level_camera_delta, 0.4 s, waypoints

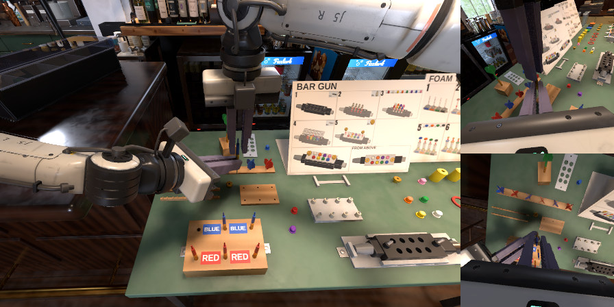R 18 285 319, -1 100 0, 99 0 11, 16. L 9 330 311, 64 50 58, 67 0 -74, 7. Base. Camera 1351, 0 69 72, 100 0 0

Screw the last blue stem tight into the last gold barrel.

R500500500500427499484 L500500500500500500493 B500500500
